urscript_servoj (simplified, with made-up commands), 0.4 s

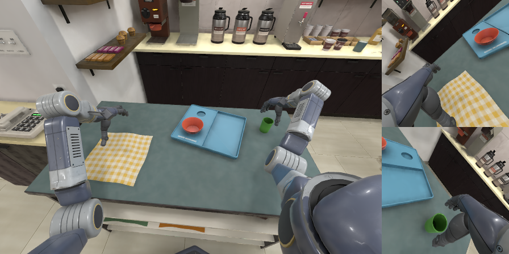R joints 46 58 9 52 21 -85 -49, 532 -593 100, 0 0 -100, 100 -1 0, 89, tips 15 -5 125, 21 99 125, 4 99 125, -12 100 122, -28 100 105. L joints -1 51 -4 80 18 -96 -18, 609 116 167, 0 0 -100, -87 50 0, 96, tips 15 36 106, 21 -130 107, 4 -130 108, -13 -131 105, -31 -125 83. Torso joints 598. Base. Head -19 45. Camera 111 -28 612, 67 -23 -71, -33 -95 0
right: servoj([0.7994, 1.0088, 0.1589, 0.9064, 0.3637, -1.4898, -0.8588])
right: rq_move(18)
right: set_thumb([0.015, -0.005, 0.125])
right: set_index([0.021, 0.099, 0.125])
right: set_middle([0.004, 0.099, 0.125])
right: set_ring([-0.012, 0.100, 0.122])
right: set_little([-0.028, 0.100, 0.105])
left: servoj([-0.0111, 0.8883, -0.0648, 1.3943, 0.3209, -1.6676, -0.3195])
left: rq_move(0)
left: set_thumb([0.015, 0.036, 0.106])
left: set_index([0.021, -0.130, 0.107])
left: set_middle([0.004, -0.130, 0.108])
left: set_ring([-0.013, -0.131, 0.105])
left: set_little([-0.031, -0.125, 0.083])
set_torso([0.598])
set_base([0.000, 0.000, 0.0000])
set_head([-0.3313, 0.7860])

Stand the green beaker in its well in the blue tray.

right: servoj([0.8001, 0.9750, 0.1621, 0.8852, 0.3684, -1.4412, -0.8844])
right: rq_move(38)
right: set_thumb([0.015, -0.002, 0.125])
right: set_index([0.021, 0.093, 0.125])
right: set_middle([0.004, 0.094, 0.125])
right: set_ring([-0.012, 0.095, 0.122])
right: set_little([-0.028, 0.099, 0.106])
left: set_little([-0.031, -0.126, 0.083])
